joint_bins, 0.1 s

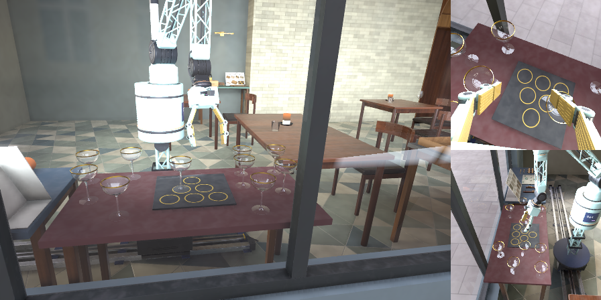R joints 71 47 137 6 -27 0, 233 -621 986, 9 -38 -92, -97 -25 1, 130. Torso joints 333. Base. Camera 90 -1791 1340, 17 93 -31, 98 -17 3

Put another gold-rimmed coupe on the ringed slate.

121 127 125 131 133 127 188 128 128 128 128
